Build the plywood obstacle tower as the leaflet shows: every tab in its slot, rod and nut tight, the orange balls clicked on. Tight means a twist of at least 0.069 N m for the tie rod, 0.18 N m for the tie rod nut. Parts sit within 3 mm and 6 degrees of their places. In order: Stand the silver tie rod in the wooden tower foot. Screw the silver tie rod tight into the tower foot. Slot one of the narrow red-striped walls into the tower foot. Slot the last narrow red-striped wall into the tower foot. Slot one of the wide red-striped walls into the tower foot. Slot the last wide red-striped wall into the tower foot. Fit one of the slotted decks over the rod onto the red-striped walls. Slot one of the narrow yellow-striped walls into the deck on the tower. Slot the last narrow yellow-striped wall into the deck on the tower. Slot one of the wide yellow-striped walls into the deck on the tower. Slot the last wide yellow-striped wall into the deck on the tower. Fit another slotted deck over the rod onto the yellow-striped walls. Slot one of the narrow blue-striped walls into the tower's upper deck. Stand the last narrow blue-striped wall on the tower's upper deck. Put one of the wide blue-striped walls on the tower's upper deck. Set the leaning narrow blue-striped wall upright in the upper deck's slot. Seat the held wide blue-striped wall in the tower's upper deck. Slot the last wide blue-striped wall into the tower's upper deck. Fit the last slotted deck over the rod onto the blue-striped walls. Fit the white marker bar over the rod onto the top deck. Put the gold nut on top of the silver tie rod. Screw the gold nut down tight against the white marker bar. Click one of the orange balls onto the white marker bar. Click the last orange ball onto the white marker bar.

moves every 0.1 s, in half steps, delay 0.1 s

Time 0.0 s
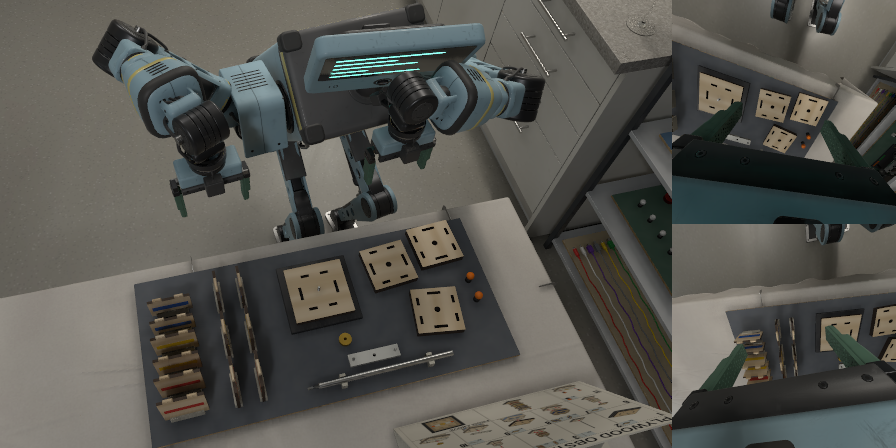C558 R459743414501600500593499538110e413706474 L547745440500600501593500537110e608721473

hold
R500496500 L500494500
R499484503e489496491 L499482503e495502491
R499468503e483486487 L497468503e492496488
R499456503497500499500e486472490 L497458503e490480495
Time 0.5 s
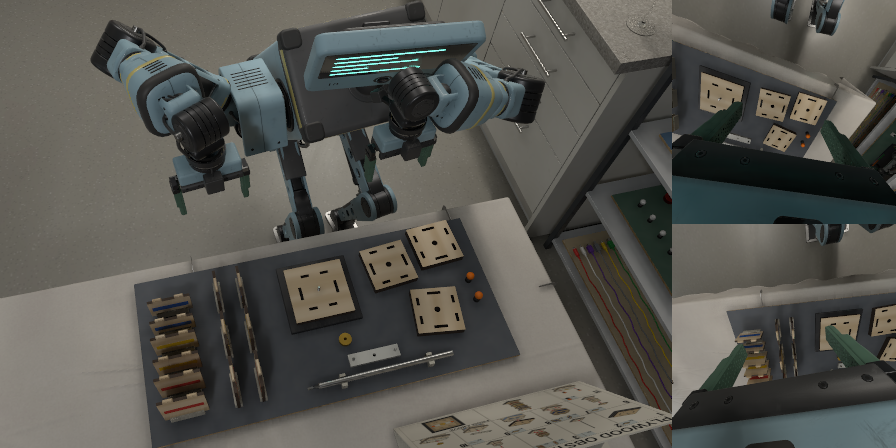C558 R459740414501600500592499538110e412706473 L547742440500600501593500537110e608721473

R499448503e494464494 L501450502e491464503
R500450500e496460495 L503450501e492456509
R500454500e498460494 L500454500e493456511
R500460500e499462496 L499460498e494460508
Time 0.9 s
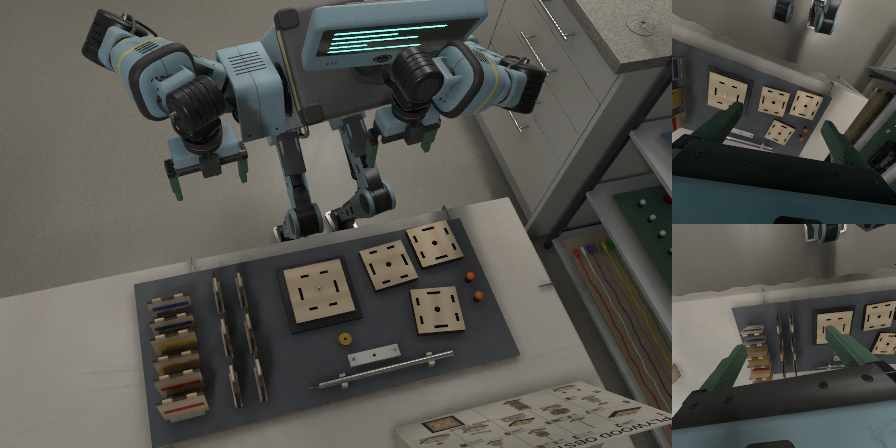C558 R459729414501600499592499538110e410699472 L547732440500600501593500537110e606714473

R499462498e499462496 L499460498497500499500e494460508
R499462498e499462496 L500462500e496460508
R500460500e499460498 L500462500500500500500e496460508
R502462499e499460498 L501462497e496460508
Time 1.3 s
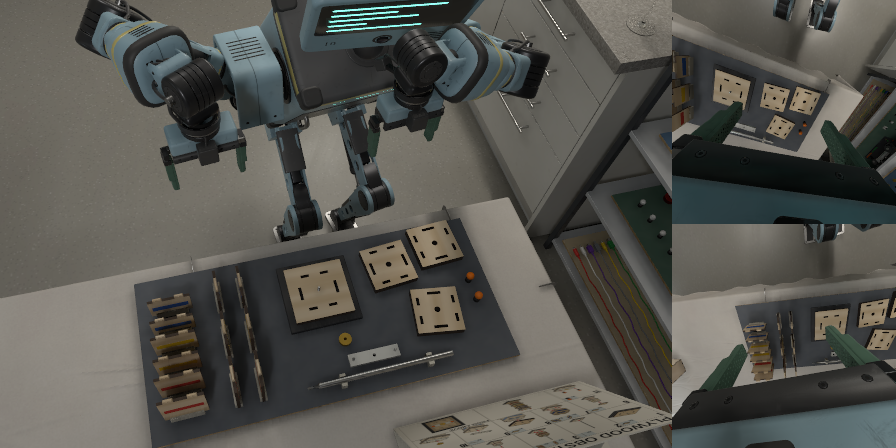C558 R459720414501600499592499538110e410690471 L547723440500600500593500537110e604705475

R501460497e501462496 L501460497e496460508
R501462497e500464494 L501464497e496462508
R499470498e498468494 L501472497e499466504
R499484498503500501500e496478493 L500484500e503476503
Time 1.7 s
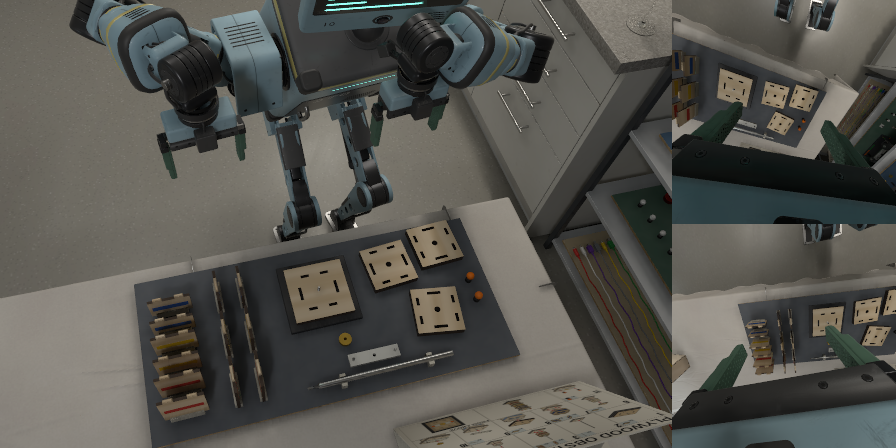C558 R459712414501600499592499538110e410682471 L547715440500600500593500537110e603697477

Re497492492 L500496500
L501500497503500501500
R500500500
L500496500500500500500
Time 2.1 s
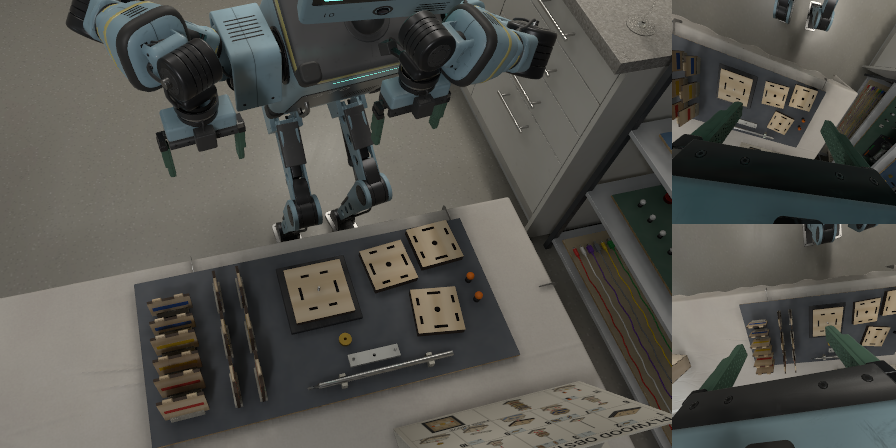C558 R459711414501600500592499538110e409679469 L547714439500600501593500537110e604694477

L499498503
hold
B501497500
B502492500
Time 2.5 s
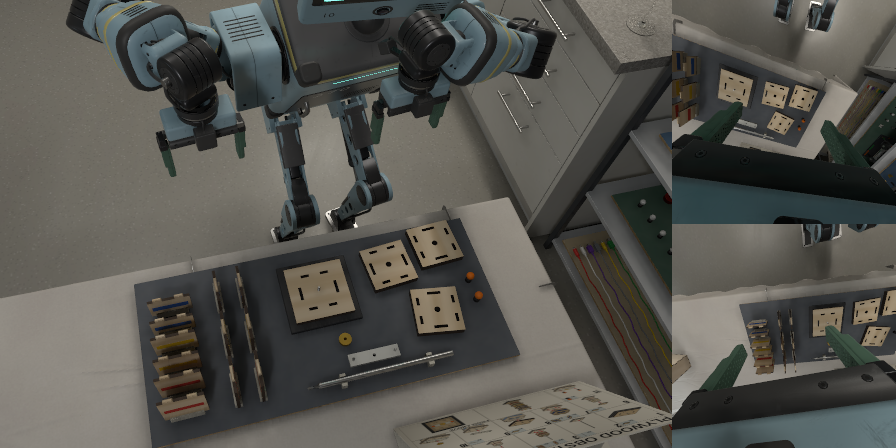C558 R459711414501600500592499538110e409679469 L547714440500600501593500537110e604694477

B503487500
B504484500
B505480500
B506477500
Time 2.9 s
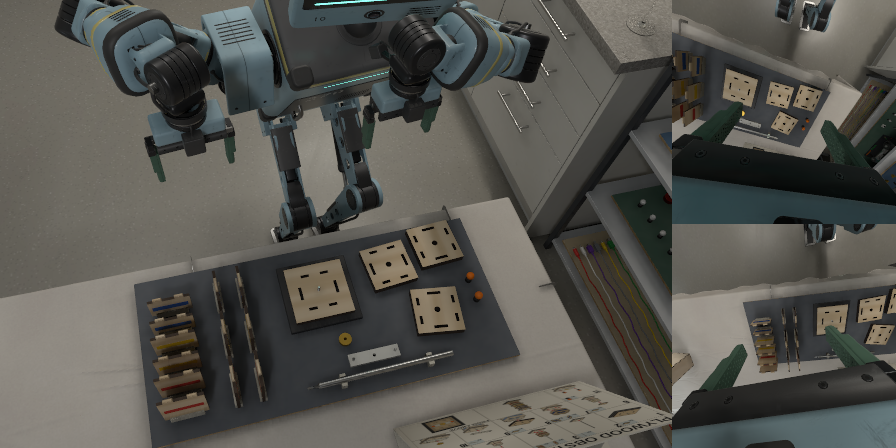C558 R454711410501600500592499538110e405679466 L542713436500600501593500537110e600694474

B507473500
B508470500
B508468500
B509466500
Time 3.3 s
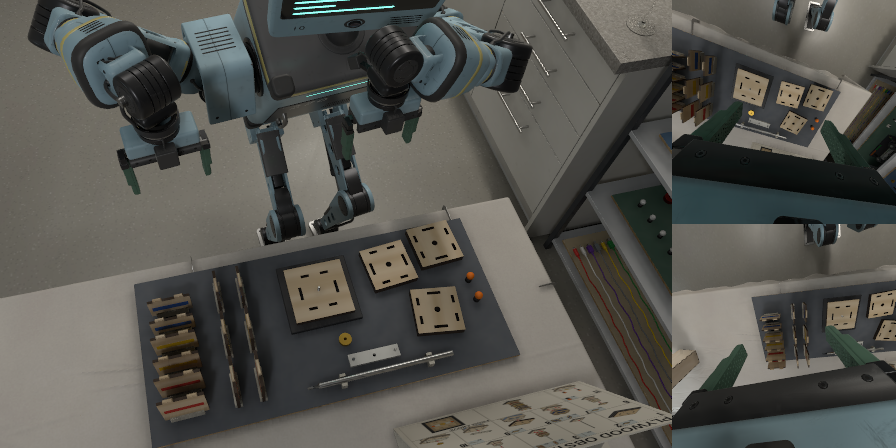C558 R444711402501600500592499538110e396679459 L532713428500600501593500537110e590694467

B509464500
B509463500
B509462500
B510462500
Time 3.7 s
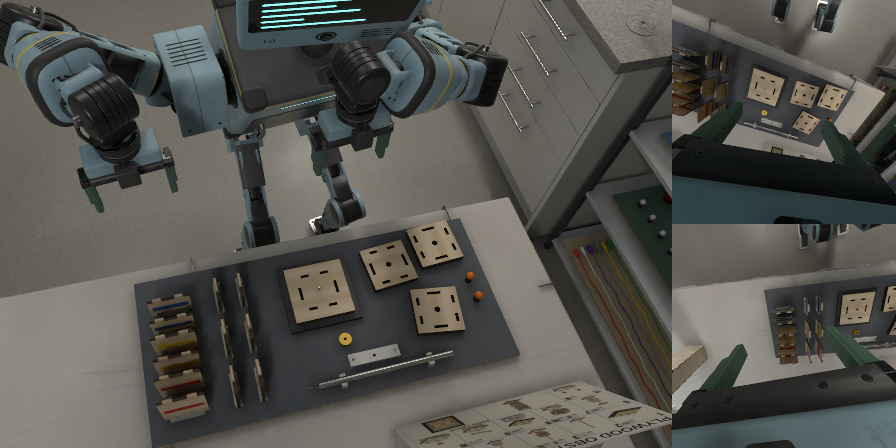C558 R431711393501600500592499538110e383679450 L519713419500600501593500537110e577694457

B510463500
B510463500
B509464500
B508466500
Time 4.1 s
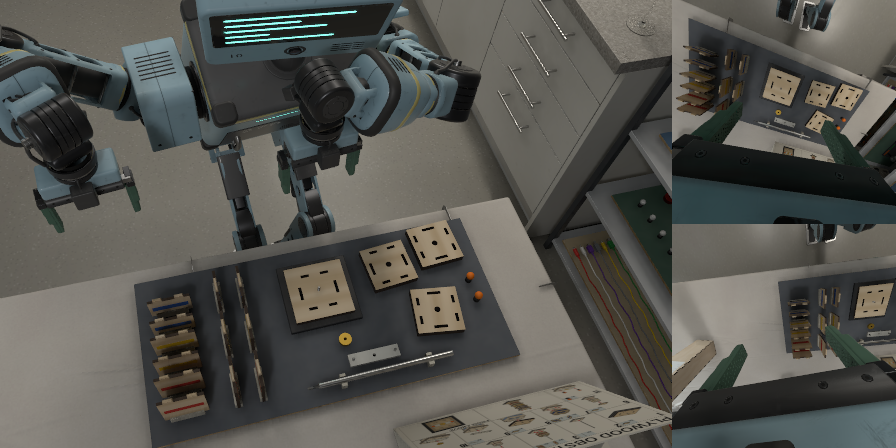C558 R417711383501600500592499538110e369679440 L506713408500600501593500537110e564694447

B508468500
B508471500
B507474500
B506477500
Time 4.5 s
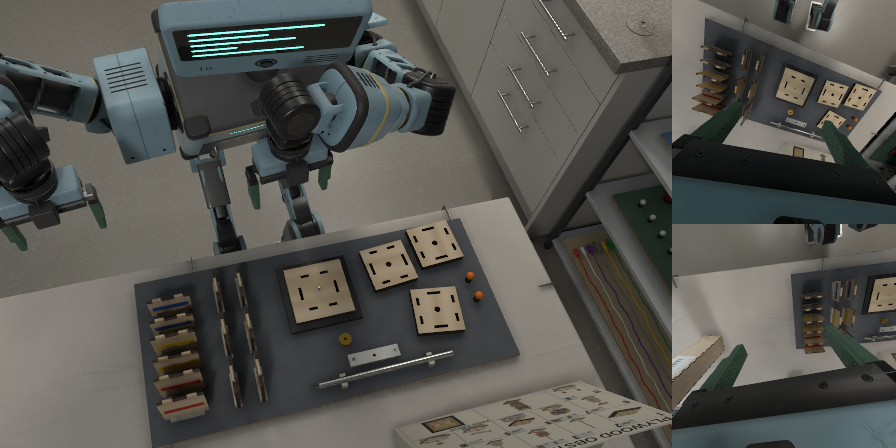C558 R406711374501600500592499538110e358679431 L494713400500600501593500537110e552694438

B505480500
B504484500
B503488500
B502493500
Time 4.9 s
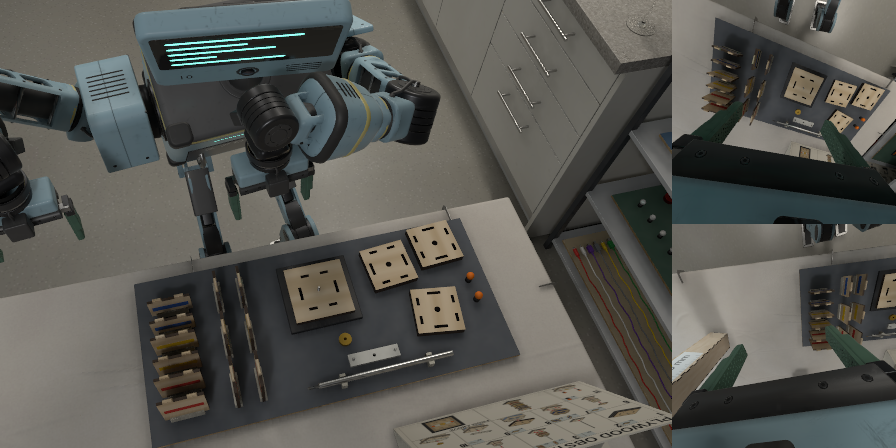C558 R399711369501600500592499538110e350679425 L487713395500600501593500537110e545694433

B501497500
hold
hold
hold
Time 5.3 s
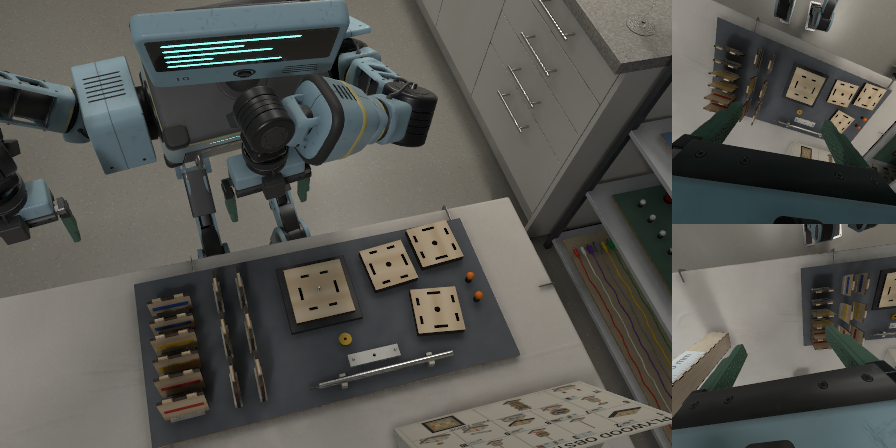C558 R398711368501600500592499538110e349679424 L486713394500600501593500537110e543694432

hold
R501514497498500494500 L509510495499496498460e509492508
R503532495494500489500 L522520490499490496460e520486514
R502554493492500482500 L539534483496480493460e527484518
R503572491488500477500 L551548476495474491460e533494516
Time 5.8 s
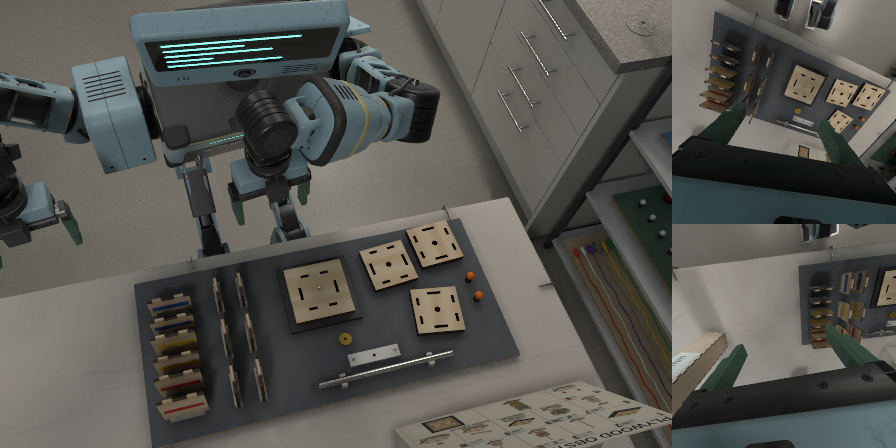C558 R398714368504600498592497538110e346682424 L489716393501600500591499541093e545692433

R504586488486500471500 L558556472494470489460e535508509
R508586487486498471500 L560556471494470489460
R511570488490498476500 L547546478495476491500
R510550492492500484500 L533532485497482492500
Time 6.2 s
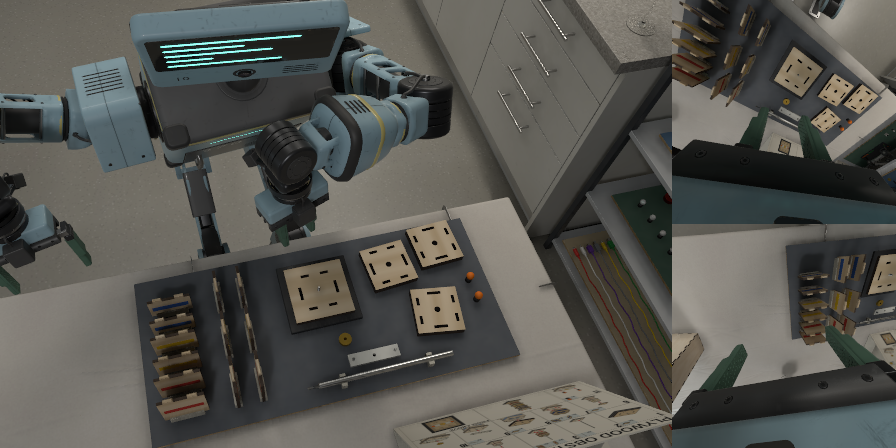C558 R399732366524596489590482539110e333704423 L500727388509600498580494559036e553693435

R508540493494500487500 L530524488498484494500
R510538492494500489500 L528524489496486495500
R520542489494500489460 L533532485496484493500
R540550480495500491460e503520491 L544544479497478491500
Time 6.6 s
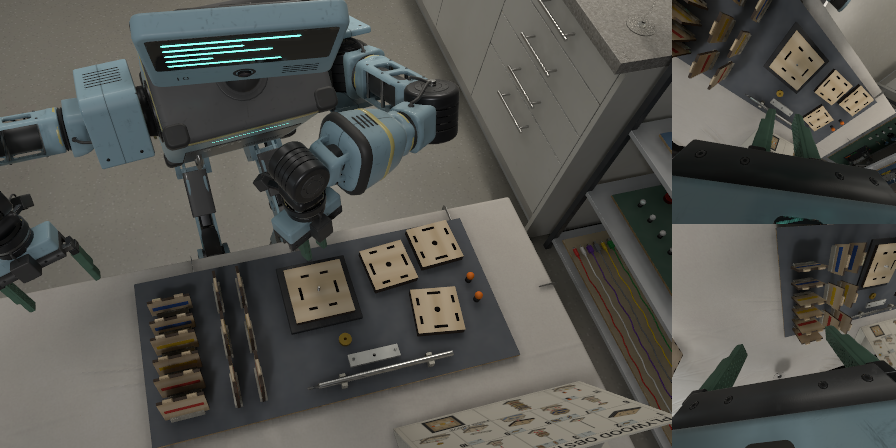C558 R401741364535592484588474541110e330726418 L507733385514599497572492569025e556696436

R553552476498500494460e500408519 L553550476495474491500
R552532480501500502467e516354516 L549544482495476491500
R551512483504500507500 L539536485496480493500
R548502480504500507500 L535530484496482493500
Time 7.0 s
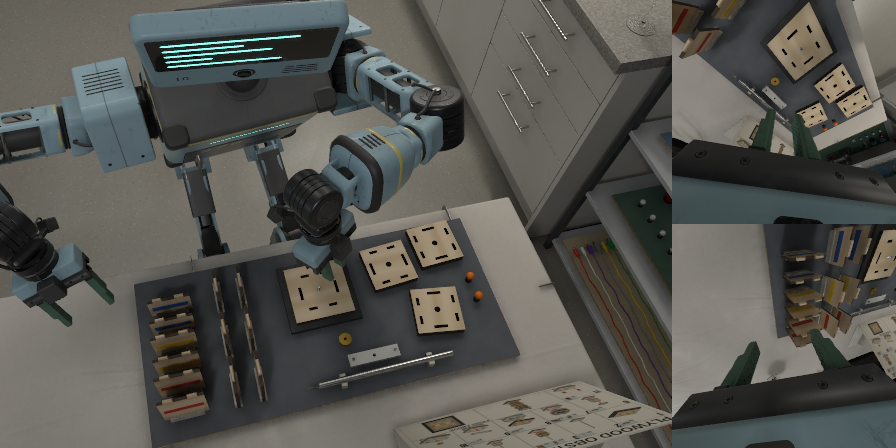C558 R410751359538591483587472541065e332715418 L517743380521598497558490581025e559700435

R556500477506500511500 L540538482497480492500
R571496474508500516500 L551550476496474489500
R587492469509500520500 L563558473494468487500
R590492468509500520500 L564560472492468488500
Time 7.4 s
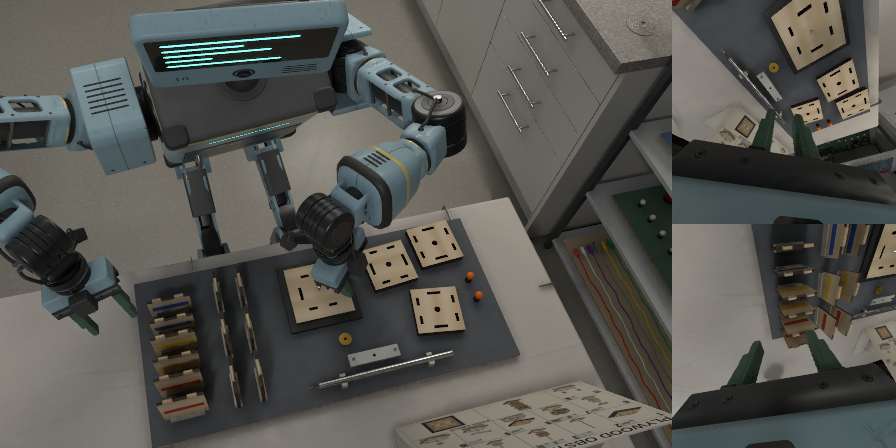C558 R423751354529595487589478540060e347692410 L526752376528596499543489590025e561704435

R590492468509500520500e619464435 L563558473492468488500
R588492468510500522500e611498429 L561558475494468487500
R585494469509500520500e604516431 L561558475494468489500
R577494472506500519500e594526441 L559558476494470489500
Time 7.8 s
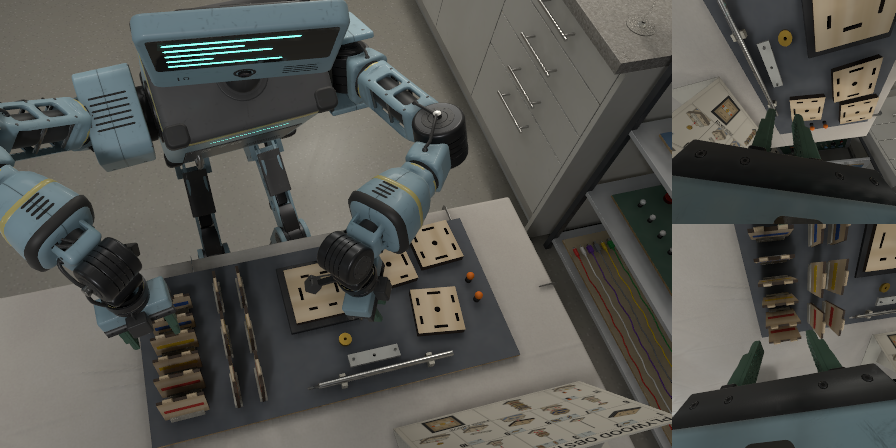C558 R443750348513599495592490539060e374683395 L540765370537593502518491598025e562710433

R564494476505502515500e572546444 L559558476494470487500
R545496483503502509500e545564447 L559558474494468487500
R523498488502500506500e521556463 L559556474494470487500
R509500495501500502500e507528483 L554552478494472487500
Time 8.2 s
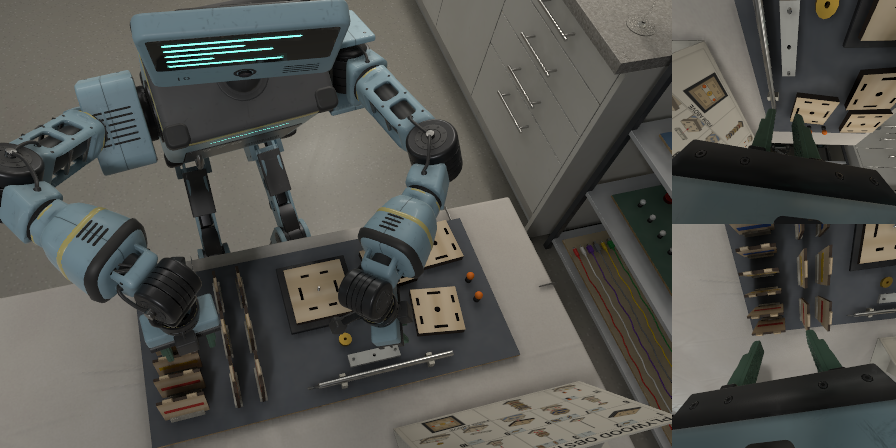C558 R458749343501600500592499538060e389692383 L554778365543590509493494600025e560718429

L545548483495476491500
L530548488496484495500
L516550492497492497500
L507540496
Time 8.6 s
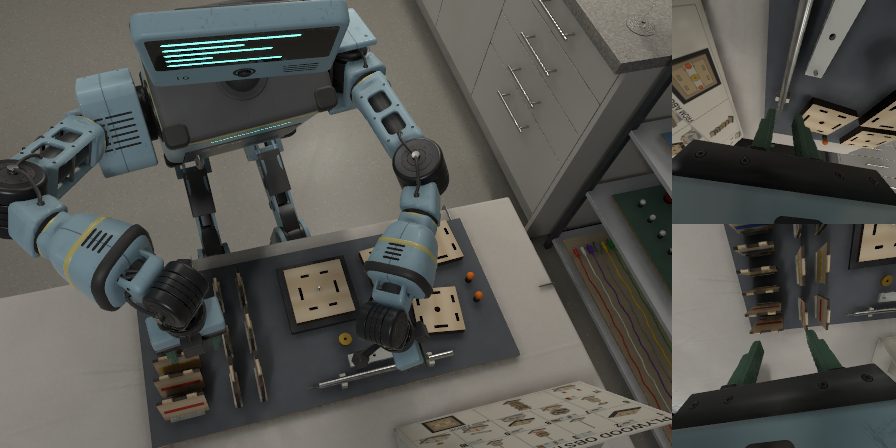C558 R459749343500600500592499538060e390696381 L563789361547587514475498597025e555727426

L502528499
hold
hold
hold
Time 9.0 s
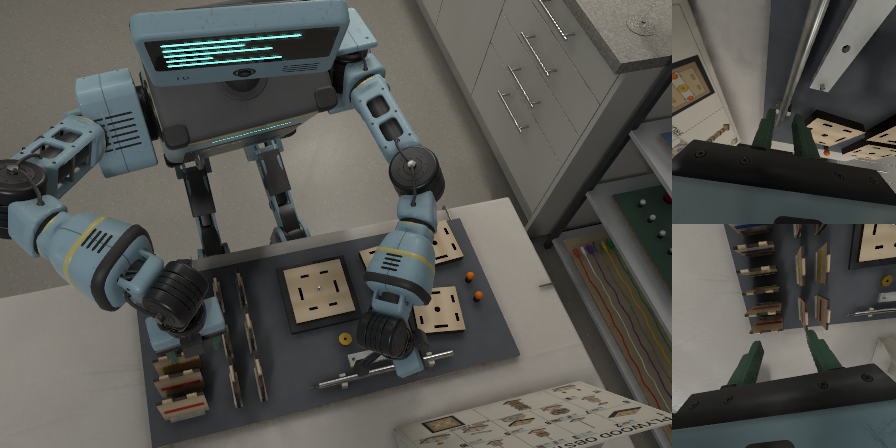C558 R459749343501600500592499538060e390696381 L564796360548587514474499596025e555731425

L498512501
L499524503
L499530503
L500530500
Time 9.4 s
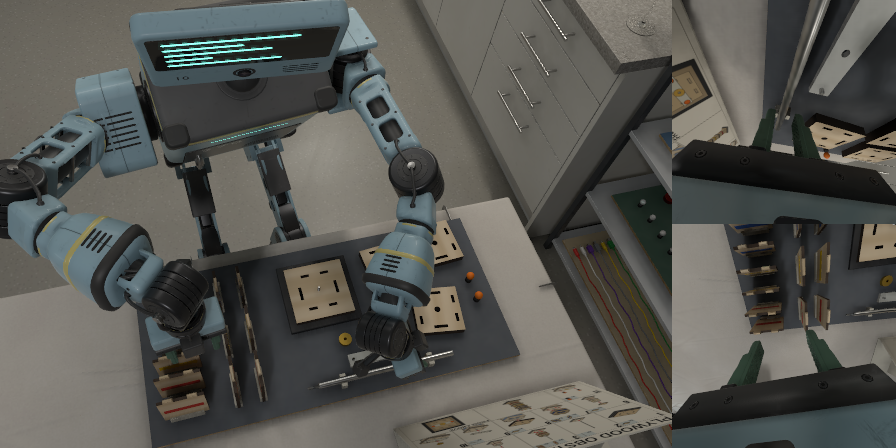C558 R459749343501600500592499538060e390696381 L564798360548587514474499597025e555732425

L500528500
L500522500
hold
L500504500
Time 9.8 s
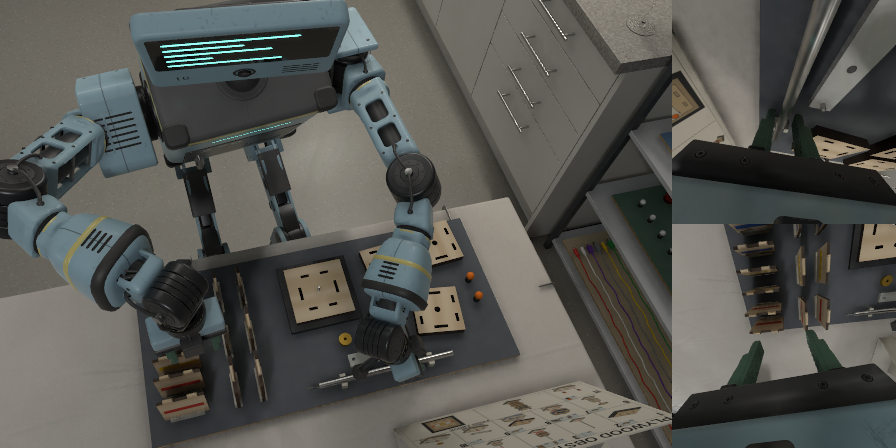C558 R459749342501600500592499538060e390696381 L564804360548587514474499597025e554735425

L500500500502500499476
hold
hold
hold
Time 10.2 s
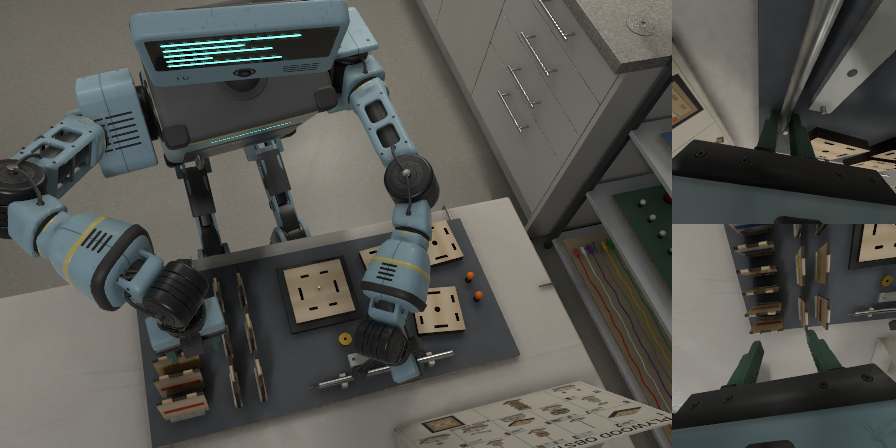C558 R459749342501600500592499538060e390696381 L564804360548586514474499597012e553736425

hold
hold
R500496500 L500496500
R500486500e501490502 L500486500e501486502
R498472501e499480503 L500470500498500501500e499474504
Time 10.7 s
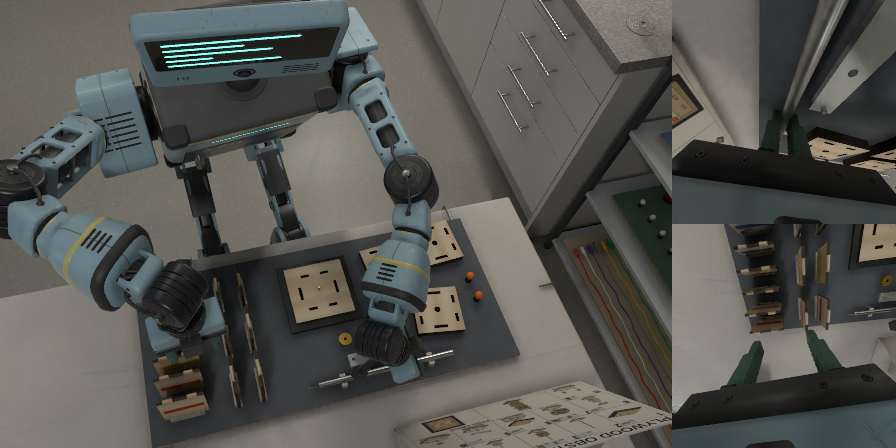C558 R459749342501600500592499538060e390696381 L564804360548586515473498596011e553736425

R499458503e499470503 L500458500e497466505
R500450500e501468502 L500450500e496462506
R500448500498500501500e501470502 L500446500e495458504
R500452500e500472500 L500450500e493460504
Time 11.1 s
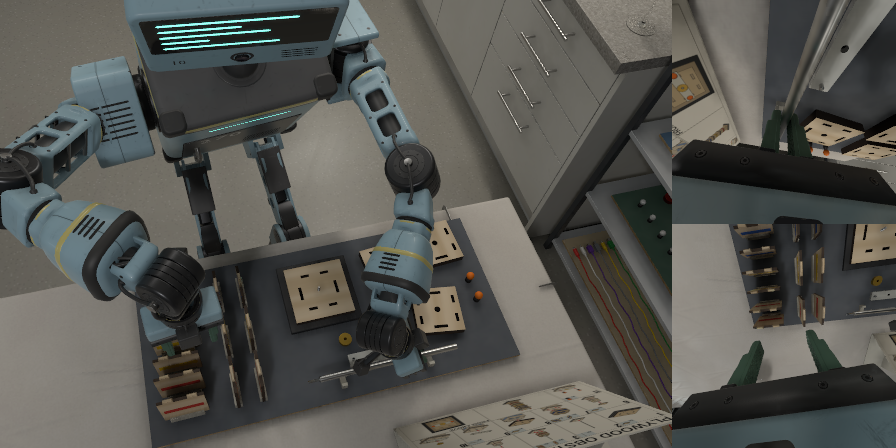C558 R459739343501600500592499538060e391690381 L564794360548587514474499596011e552729426

R500458500e500472500 L500456500e491464503
R499460498e500472500 L500458500e491464503
R500458500e500472500 L499458498e491462503
R500460500e500476500 L499460498e491464503
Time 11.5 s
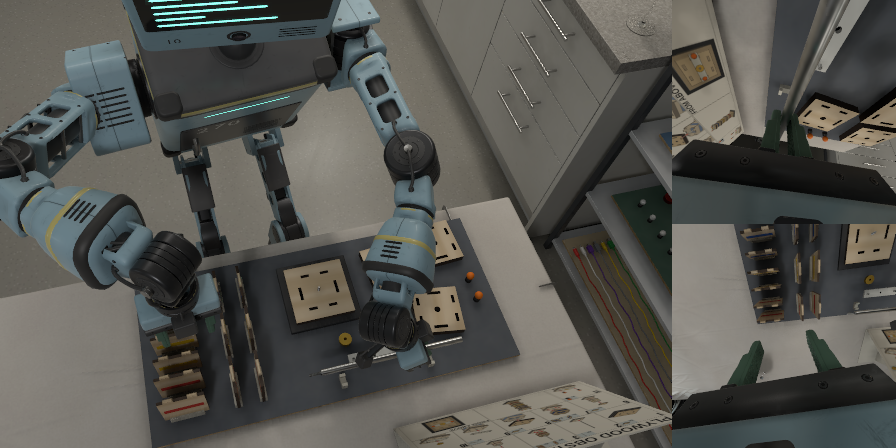C558 R459729343501600499592500539060e391683381 L564784360548587514474499596011e551720426

R500464500e499482498 L498462501e491468503
R500462500e499482496 L500460500e489466504
R500456500e501488496 L500458500e487462504
R500458500e503506491 L500460500e485464505
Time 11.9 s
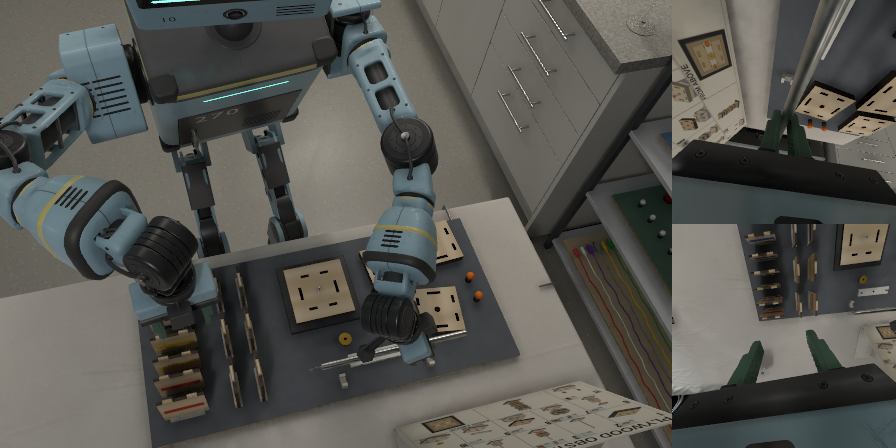C558 R459720343501600499592500539060e391679381 L564775360548587514474499596011e548713427

R498456501497502499500e501506491 L498462501e482468504
R494442502495502497500e497480503 L500464500e479470505
R494424506492500496500e494452513 L501466502e472472505
R497430509492500496500e492444515 L499476503e455480505
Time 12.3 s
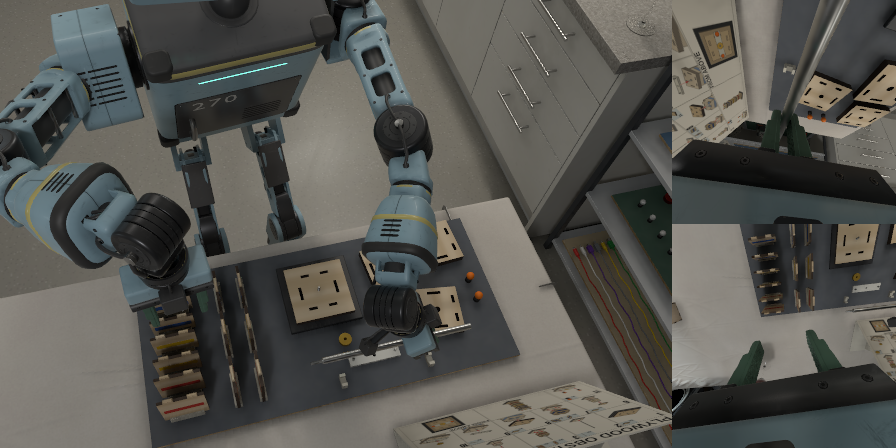C558 R458708343502600497592499538060e391677380 L564767360548587514474499596011e544706428

R498458507e494460513 L499492503e453494499
R498488501498500501500 L498506501e473506496
L498510501502500499500e495508497
R502496499
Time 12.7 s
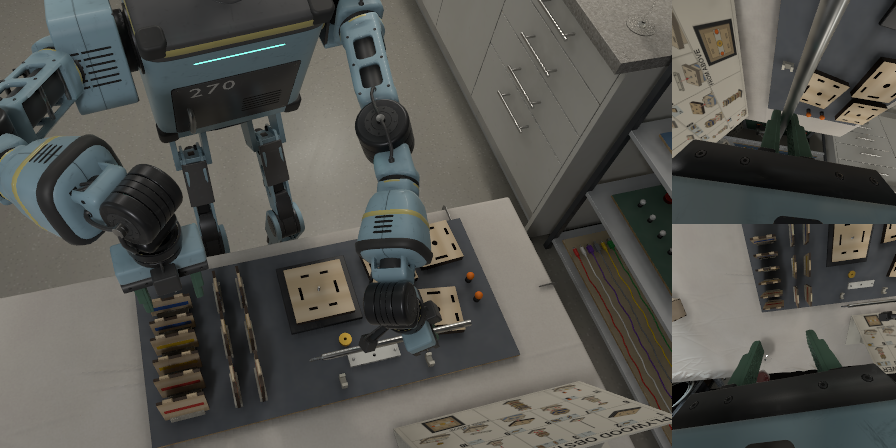C558 R458701344503600494592499538060e390669383 L564767361548587515474498596011e536704428

L501490497
hold
L496498501499500503500
L491502503498500507500
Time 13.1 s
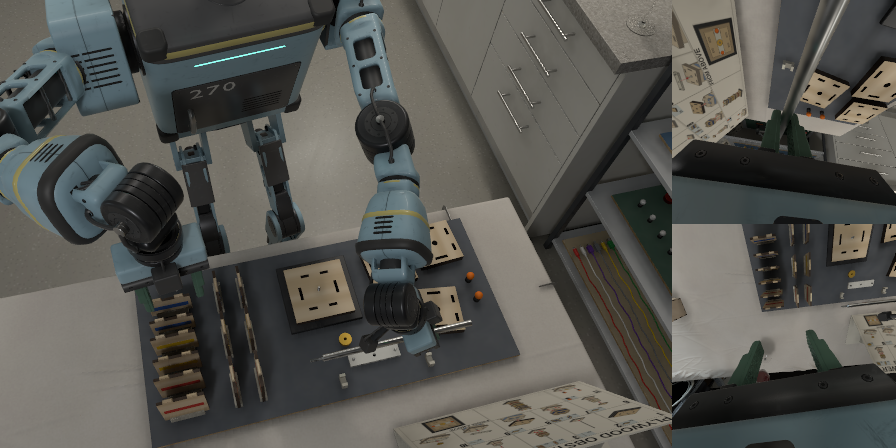C558 R458700344503600494592500538060e390669383 L564766361548586515473499596011e536704428

L484502510497500516500
L473504520494500525500
L465506527491500530500
L459506529491500535500
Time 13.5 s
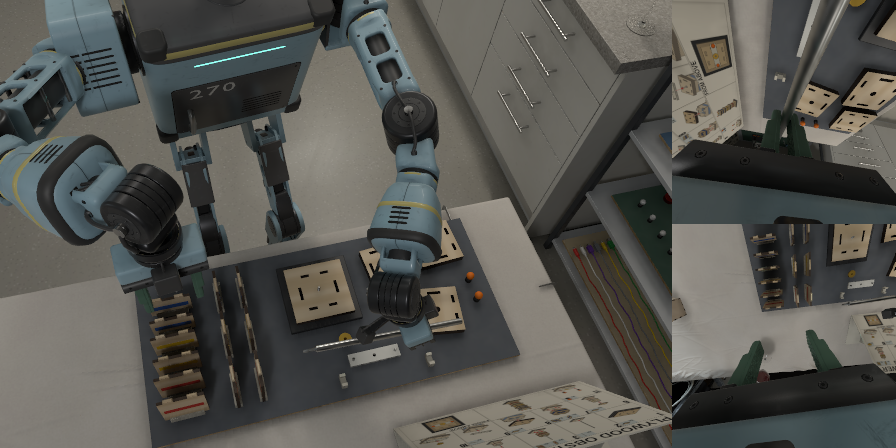C558 R458701344503600494592499538060e390669383 L559767364536592511474498597011e547701431

L455506530489500537500
L453506530489500537500
L453506530491498537500
L455504530491498537500
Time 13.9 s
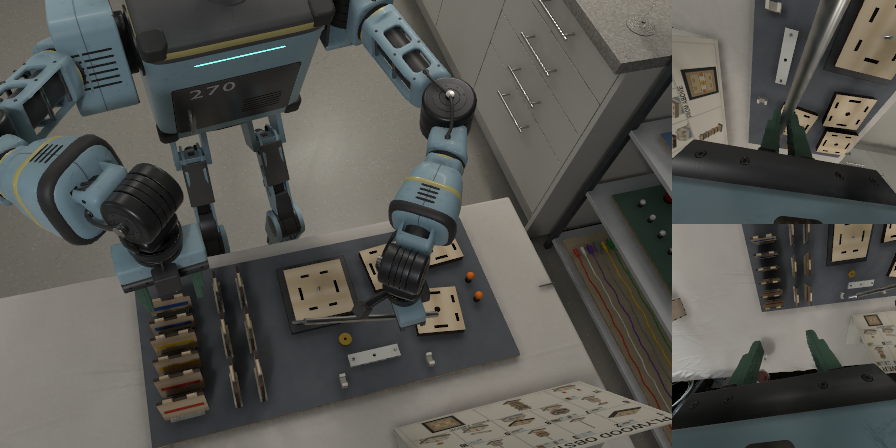C558 R458701344503600494592499538060e390669383 L550768370511599504474499597011e564699439

L455504530491500537500
L455504530489500537500
L455502530489500537500
L455502530491500537500
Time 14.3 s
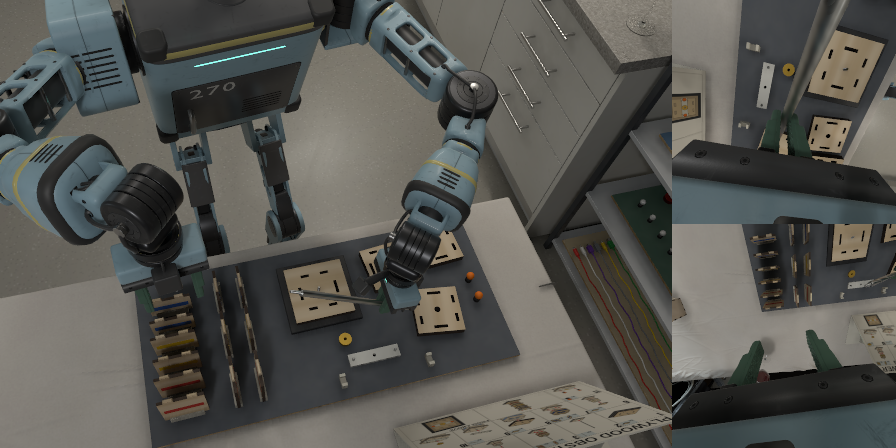C558 R458700344503600494592499538060e390669383 L540769377485599496474499597011e575703448

L455502530491500537500
L455502530491500537500
L455500530489500537500
L457498529489500535500
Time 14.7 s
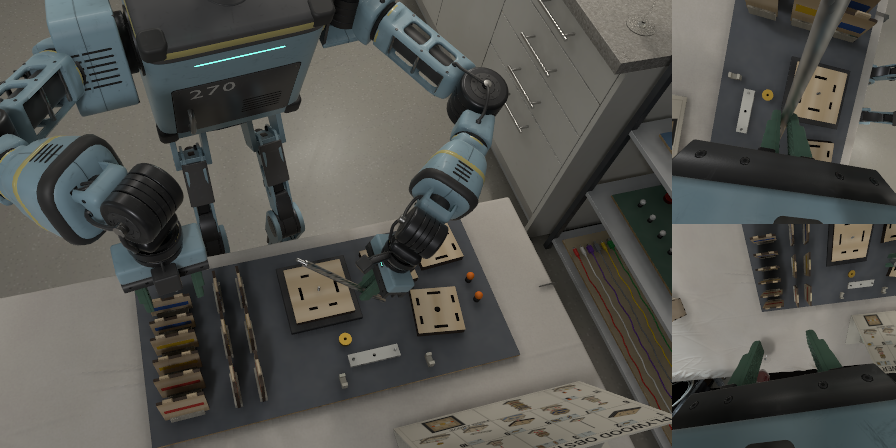C558 R458700344503600494592499538060e390669383 L530769383459590490474499597011e582709458

L458498531491502535500
L456498532491502537500
L457498529491500537500
L458498531491500535500
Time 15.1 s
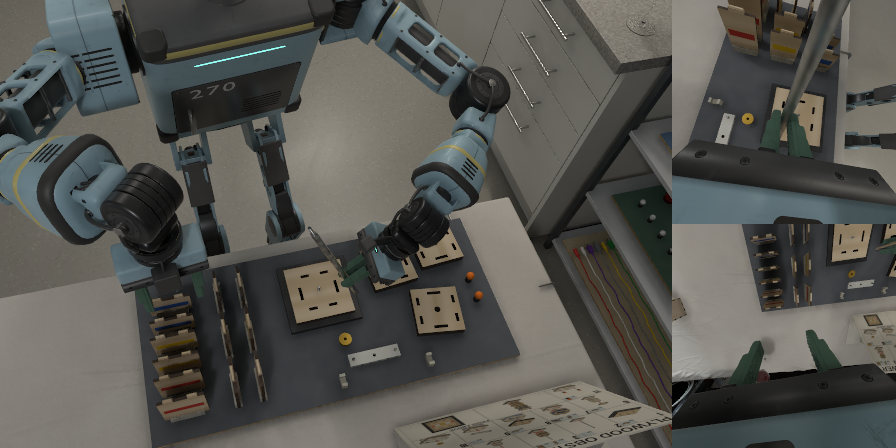C558 R458700344503600494592499538060e390669383 L521769390436575484475499597011e587717467

L460498530490500533500
L463498527490500533500
L470502523492500528500e499530530
L478512516496500520500
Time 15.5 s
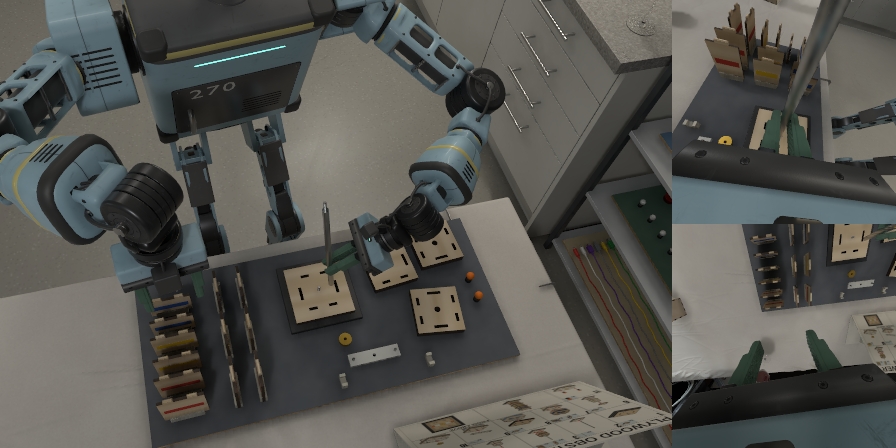C558 R458700344503600494592499538060e390669383 L513769396420556479475500597011e588726476

L487520511498500511500
L494528506497500505500
L498526501
L500516500
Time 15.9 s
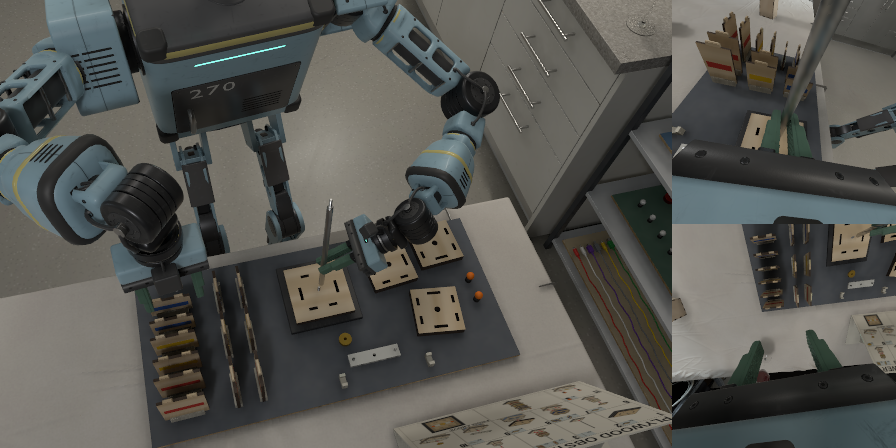C558 R458700344503600494592499538060e390669383 L510773398416549478474500597011e587731479

hold
hold
L500498500
L495496497
hold
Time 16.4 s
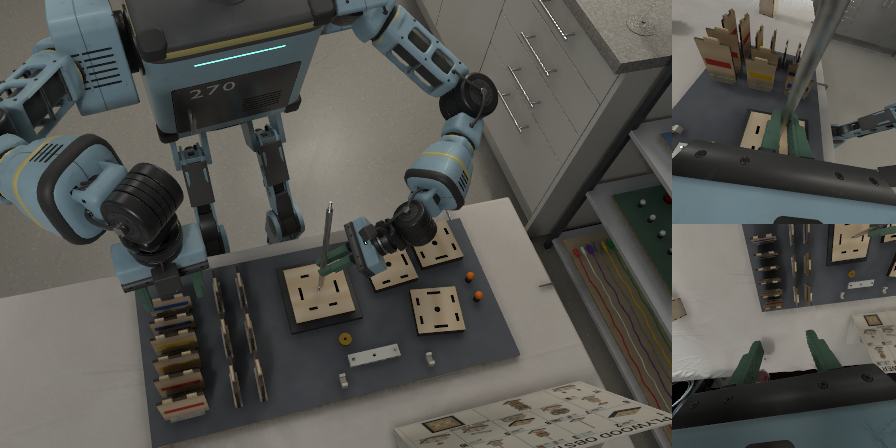C558 R458700344503600494592500538060e390669383 L510774398416550478474500597011e586732479

L497502499503500501500
L500508500
L500510500500500500500
L500510500
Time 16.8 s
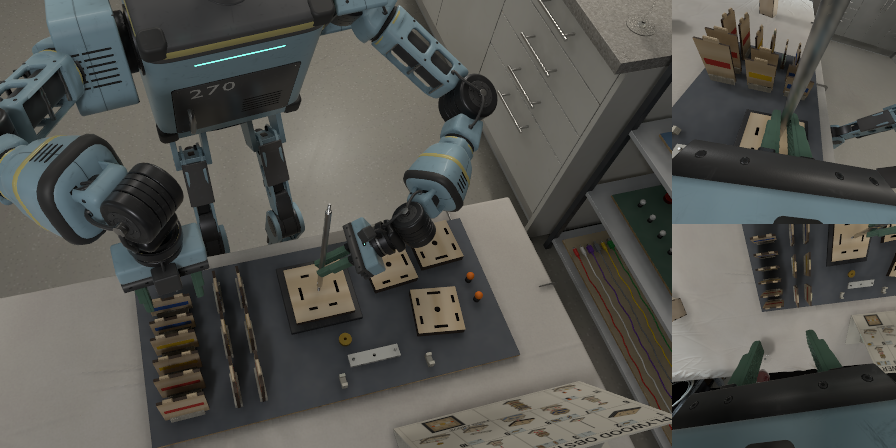C558 R458700344503600494592500538060e390669383 L509775398416549478474499597011e586733478

L500510500
L498510501
L498510501
L500510500
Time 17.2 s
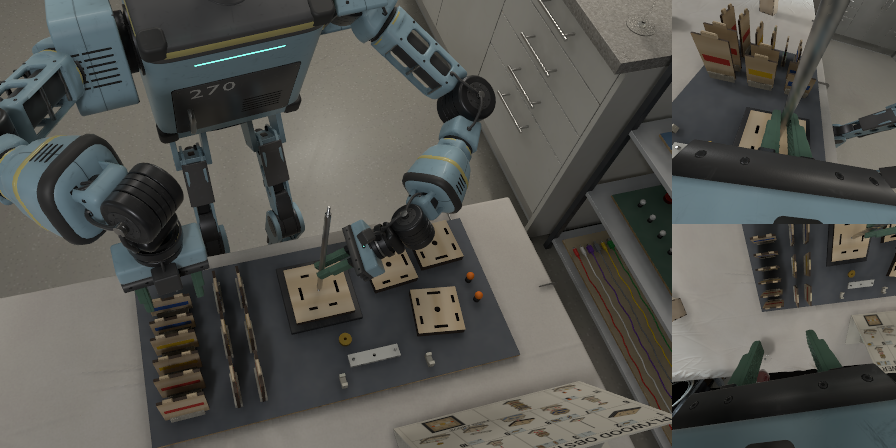C558 R458700344503600494592500538060e390669383 L509777398416550478474499597011e585734478

L500510500
L500508500
hold
L500500500
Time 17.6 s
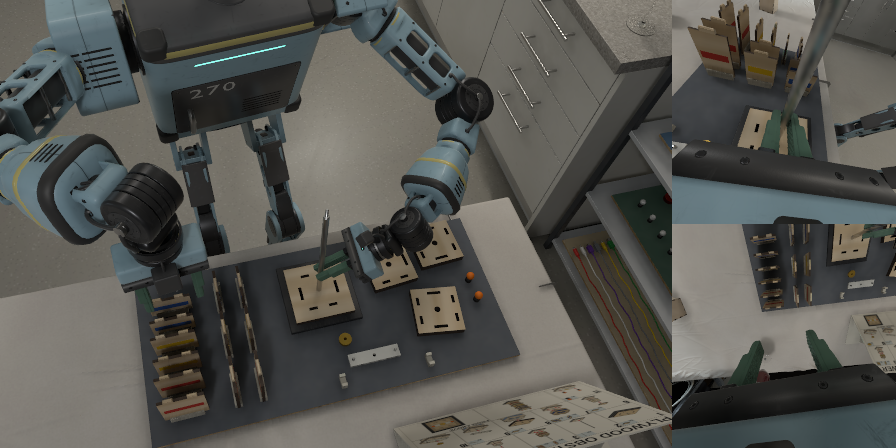C558 R458700344503600494592500538060e390669383 L509779398416550478474500597011e584735478

L502500499
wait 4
L503500501500500500521
hold
hold
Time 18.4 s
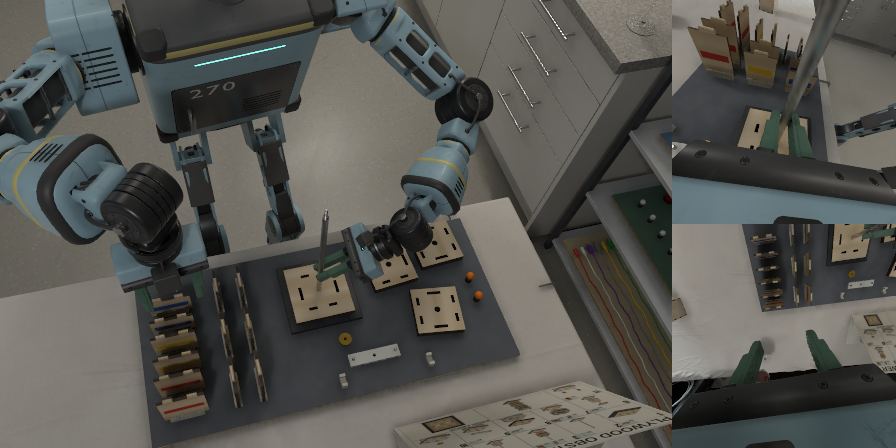C558 R458700344503600494592499538060e390669383 L509779398416549478474500597021e584735479

hold
L498496501
L500484500499500498500
L501466497501500496500
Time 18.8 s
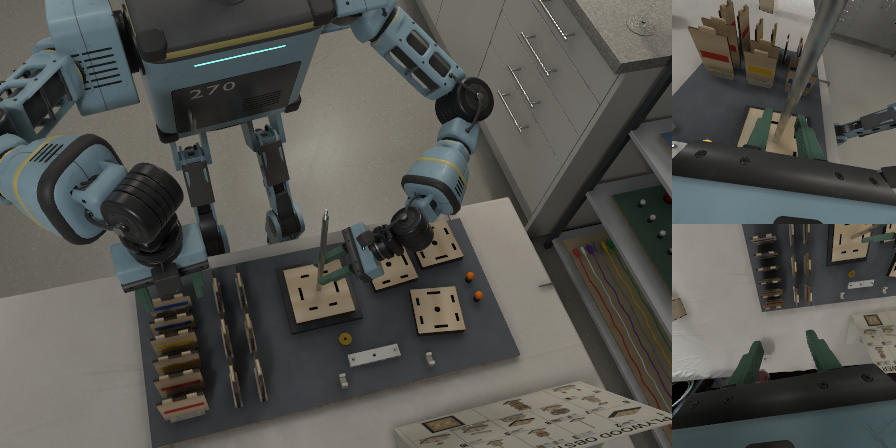C558 R458700344503600494592500538060e390669383 L509779398416549478475500597032e585735479

L501438497503500495500
L500416500502500493500
L500402500501500491500
L500398500502500489500
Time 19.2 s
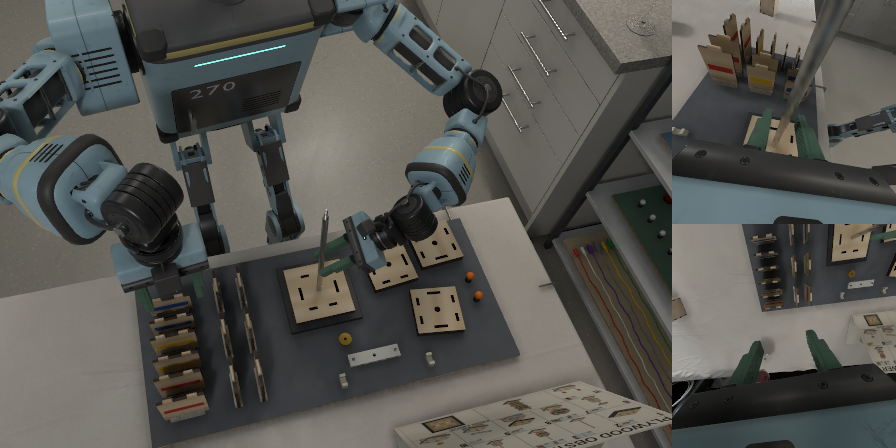C558 R458700344503600494592500538060e390669383 L509767398418553478474500597032e588727478

L501400497505500484500
L499410498507500477500e509424470
L497432499507502470500
L498452501510502467500
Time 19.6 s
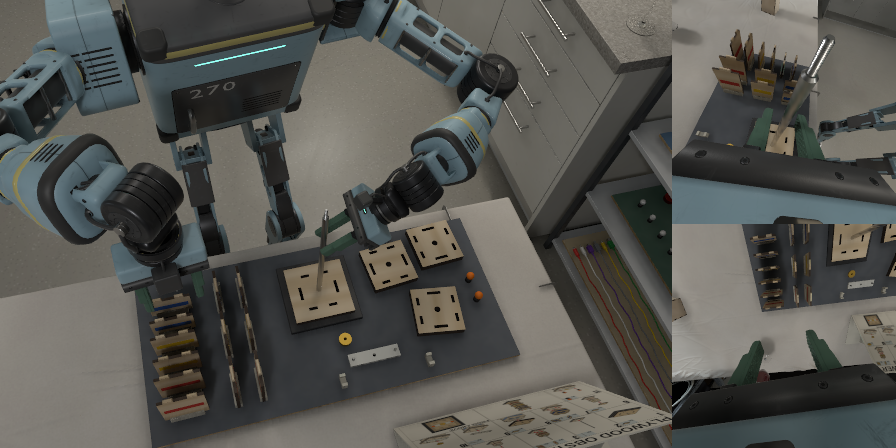C558 R458700344503600494592500538060e390669383 L510746398426564480474500597032e591713473

L500464500509500465500
L500466500509500463500
L500468500509500463500
L502472499509500465500
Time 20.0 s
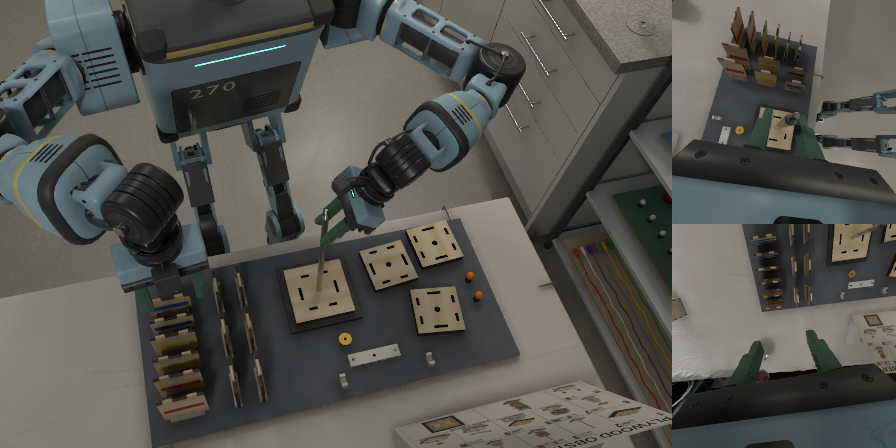C558 R458700344503600494592500538060e390669383 L509737398445582485475500597032e588699464

L504484499509500465500
L504496501511500465500
L503502503511500465500
L504506501509500465500e463460464
